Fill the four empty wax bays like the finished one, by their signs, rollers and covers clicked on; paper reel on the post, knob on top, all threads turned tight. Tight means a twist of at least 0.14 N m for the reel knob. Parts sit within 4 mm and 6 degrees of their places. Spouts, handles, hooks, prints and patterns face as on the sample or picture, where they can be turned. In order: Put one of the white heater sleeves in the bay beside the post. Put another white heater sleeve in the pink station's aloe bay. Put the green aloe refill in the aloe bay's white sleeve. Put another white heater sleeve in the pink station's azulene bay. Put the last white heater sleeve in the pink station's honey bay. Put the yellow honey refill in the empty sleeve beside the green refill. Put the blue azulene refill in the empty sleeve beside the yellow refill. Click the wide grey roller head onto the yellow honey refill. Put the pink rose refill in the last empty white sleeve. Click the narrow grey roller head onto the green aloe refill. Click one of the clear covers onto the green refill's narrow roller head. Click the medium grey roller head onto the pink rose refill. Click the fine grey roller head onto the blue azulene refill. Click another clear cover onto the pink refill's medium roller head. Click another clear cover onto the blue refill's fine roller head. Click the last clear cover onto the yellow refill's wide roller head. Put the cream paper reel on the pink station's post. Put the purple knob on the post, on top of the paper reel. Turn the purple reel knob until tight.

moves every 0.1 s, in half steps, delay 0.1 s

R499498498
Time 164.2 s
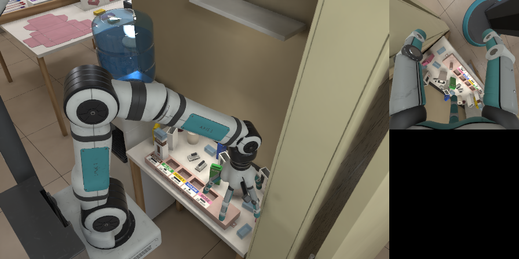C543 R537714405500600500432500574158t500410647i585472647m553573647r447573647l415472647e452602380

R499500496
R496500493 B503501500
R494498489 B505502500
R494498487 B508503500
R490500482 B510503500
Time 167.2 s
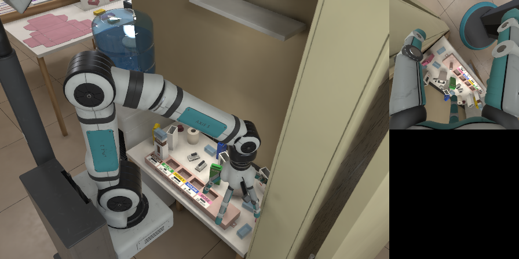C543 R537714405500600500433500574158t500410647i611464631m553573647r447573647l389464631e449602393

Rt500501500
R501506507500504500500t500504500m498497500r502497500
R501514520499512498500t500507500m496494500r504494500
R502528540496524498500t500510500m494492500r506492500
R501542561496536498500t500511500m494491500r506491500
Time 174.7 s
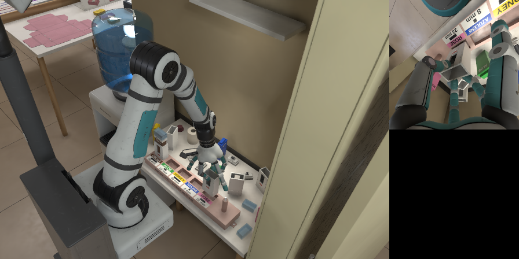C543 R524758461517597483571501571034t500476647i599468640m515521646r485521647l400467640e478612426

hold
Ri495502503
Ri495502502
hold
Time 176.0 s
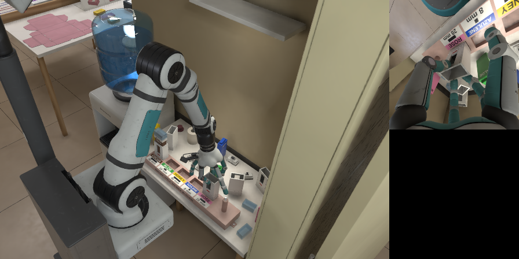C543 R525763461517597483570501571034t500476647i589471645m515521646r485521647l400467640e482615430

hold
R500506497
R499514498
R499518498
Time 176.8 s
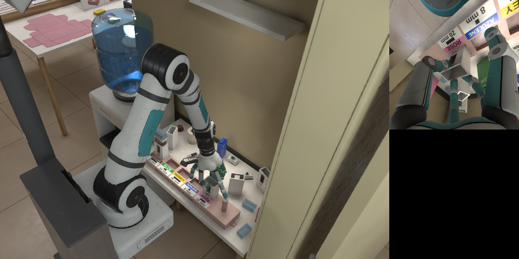C543 R525768461517597483570501571036t500474647i589471645m515521646r485521647l400467640e484618433

Rm501501500r499501500
Rt500499500m501501500r499501500
R500500497t500497500i502499499m503502500r498502500l499500499
Rt500492499i509497496m504505500r496505500l495499496
Ri516495491l492498494
Rt500496500i513496492l491497492
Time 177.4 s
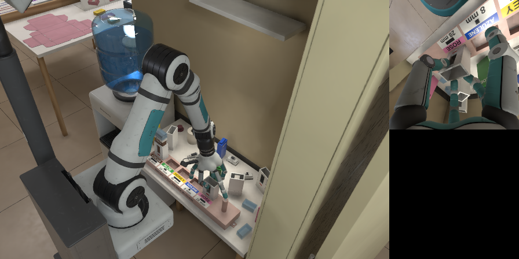C543 R525768461517597483570501571043t500471647i591471644m517524646r483524647l399467639e484618434

R500496497i512496491m501501500r499501500l492497493
R504486499503498500500t500497500i510496492m503503500r498503500
R511474501507494502500t500493500m504505500r496506500
R531460506514488507500t500491500i505498496m506507500r494507500
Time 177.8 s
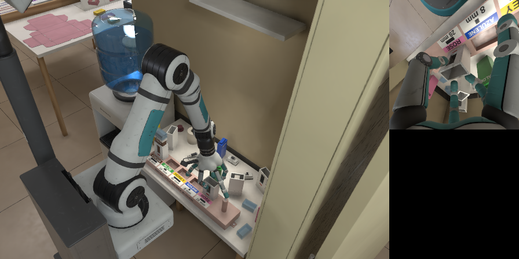C543 R525767461517597484569500572053t500465647i609465632m520528646r480528647l391465633e484616431

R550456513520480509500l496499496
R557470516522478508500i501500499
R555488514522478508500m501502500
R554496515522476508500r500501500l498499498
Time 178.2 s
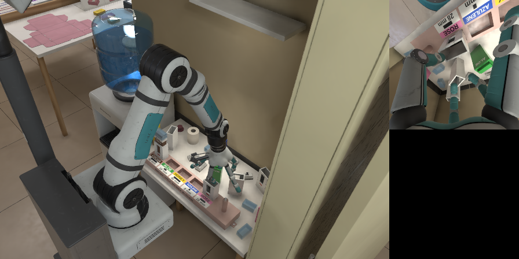C543 R536760465512599501559492581069t500457647i612463630m525534646r475534647l391465632e487614424

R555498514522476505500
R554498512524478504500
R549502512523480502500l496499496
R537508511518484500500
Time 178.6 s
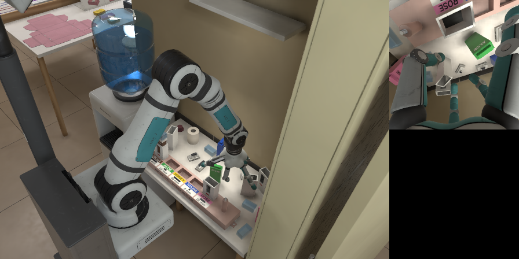C543 R546760468506598517546482587070t500457647i612463629m525535647r475535647l391464633e493616422

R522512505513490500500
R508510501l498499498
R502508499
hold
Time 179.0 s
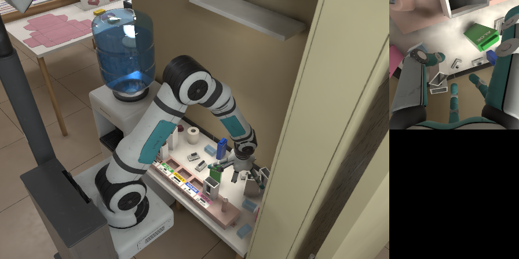C543 R552762470504596527540474588070t500457647i612463629m525535647r475535647l391464633e498620422

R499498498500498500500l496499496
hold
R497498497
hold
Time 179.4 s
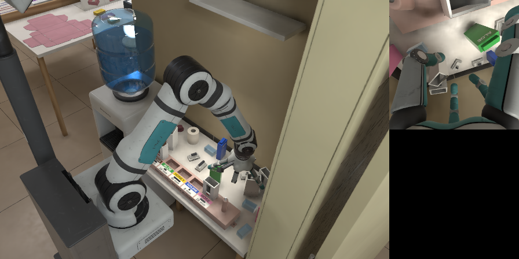C543 R552762471504596527539474588070t500457647i612463629m525535647r475535647l391464632e498620422

hold
R514490499500498500500
R532482497500492500500
R554486497500486500500
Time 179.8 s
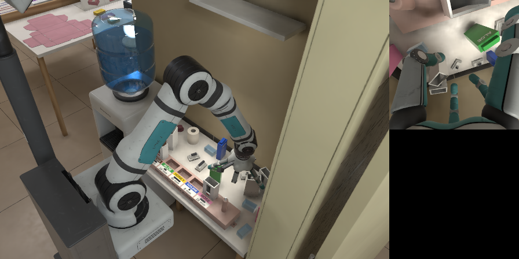C543 R554761471504596527538474589070t500457647i612463629m525535647r475535647l391464632e499620421

R567496497500484500500
R556506496500486500500
R534512498499490498500t500502500m499499500r501498500
R514512499t500505500m497496500r503495500
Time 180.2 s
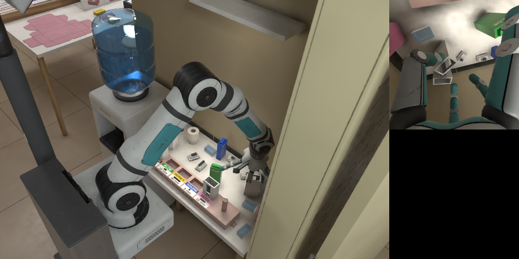C543 R566761470501596527528474592070t500457647i612463629m525535647r475535647l390464632e505624421

R503506497t500505500
R499502498t500505500m497496500r503496500
R499500498t500504500m497496500r502497500
Rt500503499m498498499r502497499l497499497
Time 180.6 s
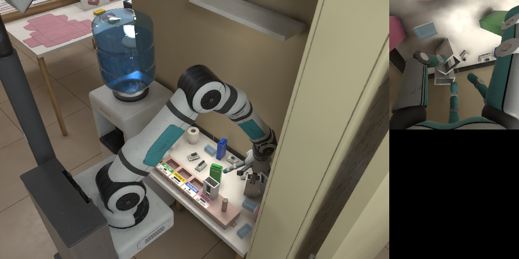C543 R568763470501596526527474593060t500462647i612463629m523531646r478530647l390464632e507626422

Rt500501500m500499500r501499500
Rt500501500m500499500r501499500
Rt500505499i498501502m498496499r503496499l498499498
Rt500501500i501500500m500500501r501499500l497499497
Rt500499500m499500500r500501500l496499496
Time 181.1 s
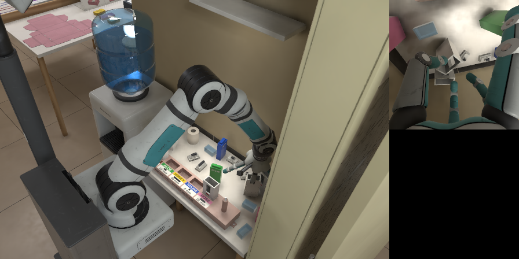C543 R568763470501596526527474593053t500466646i612464629m521528646r480527647l391464632e507626422

Rm500501501
R497498500
Rl498499498
hold
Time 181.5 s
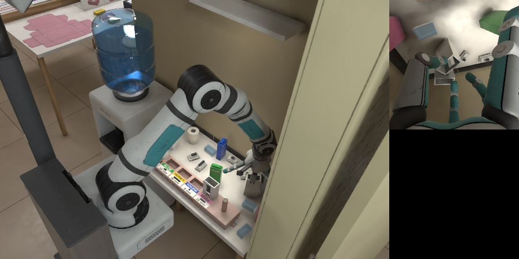C543 R567763470501596526527474593054t500465646i612464630m520528647r480528647l390465632e507626422

hold
R499506498501500502500l496499496
R499514498501498502500
R500522497
R502526499l497499497
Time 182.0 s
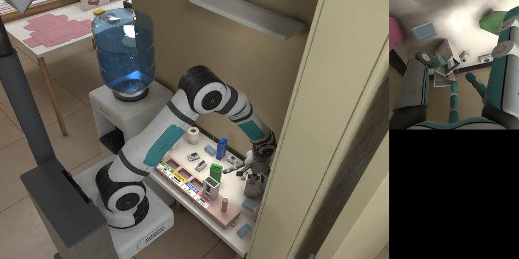C543 R567765470500596527526474593054t500465646i612464630m520528647r480528647l390464632e509628422

R499526498
R499520498t500501500m499498500r501499500
R499514498t500504500m497495500r503496500
R499508498
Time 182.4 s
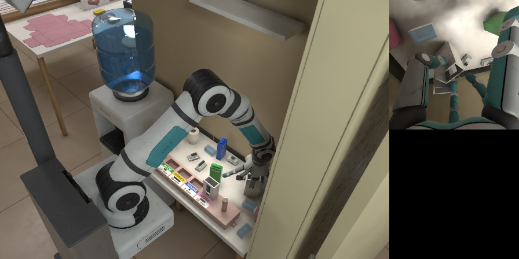C543 R567770470500596527526474593053t500465646i612464630m520528647r480528647l390464632e511630424

Rt500504500m497495500r503496500
Rt500504500m496495500r503496500
Rt500504500r503496500
Rt500504500m496495499r503496500
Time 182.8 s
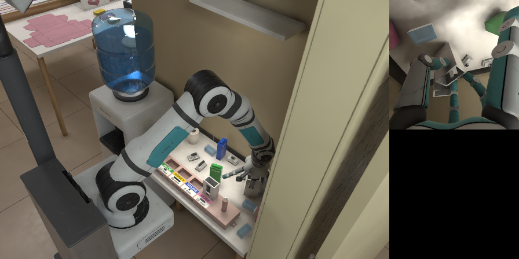C543 R567772470500596527526474593041t500471646i612464630m516522647r484523647l390464632e511631424

Rt500499500m496495500r500499500
Rt500501500m499499500r500498500
Rt500505498i500500499m498497498r502496498l498499498
Rt500510496i497501502m497495496r505493496l501500501
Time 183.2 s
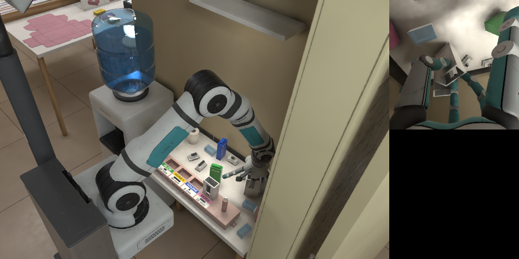C543 R567772470500596527526474593037t500470647i612464630m513519647r484522647l390464632e511631424

Rt500512495i494502505m495492495r506491495l504501504
Ri494502505m496492496r505492496l506502505
R497496500500498500500i496501503l507502505
R487484500499490498500t500511495i497501502r503493497l506502505
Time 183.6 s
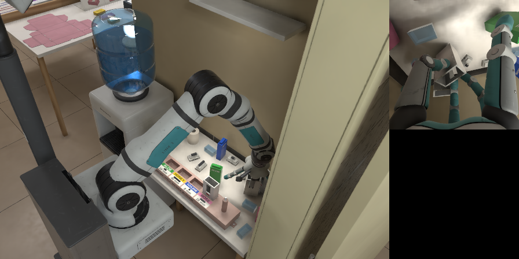C543 R567772470500596527526474593033t500473646i602467638m512518646r486520646l394466636e511631424

R470468501498478494500m497493497l506502504
R443440506495460491500m498493497l506502504
R418416510491444489500
R405402513488432489500i503499498m498492497l504501502
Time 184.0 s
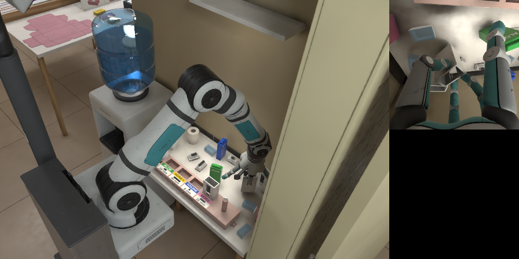C543 R561765471499597524508476597033t500473646i597469642m512518646r486520646l401468640e505625423

R401402514488428489500
R400414517488426492500i503499498r502493497l503501502
R403432520488424492500l504501502
R405460523488422495500
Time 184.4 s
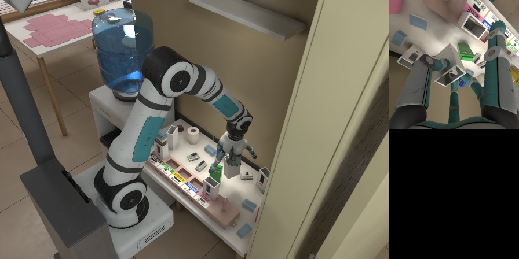C543 R536743475497599513449487585033t500473646i598468641m513518646r486520646l405469643e480610418

R405482526487420497500
R408494529490420500500
R409498531491420502500t500512495m499492497l502501501
R413498535491420502500
